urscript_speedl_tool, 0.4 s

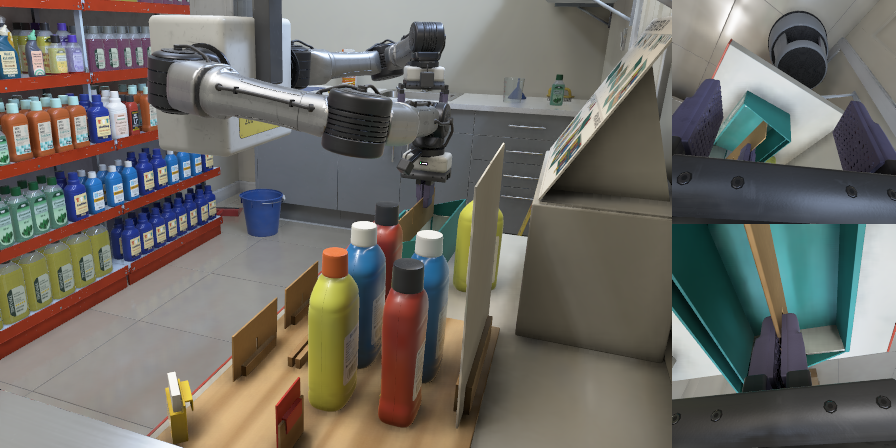R 197 349 1188, 0 100 1, -92 0 40, 2. L 222 193 1478, 0 100 0, 100 0 6, 94. Camera 461, 1 32 95, 100 -2 0

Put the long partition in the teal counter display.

speedl(in_tool([0.000, 0.000, 0.007, 0.00, 0.00, 0.00]), a=5) # right
rq_move(255) # right
speedl(in_tool([0.000, 0.000, 0.000, 0.00, 0.00, 0.00]), a=5) # left
rq_move(0) # left
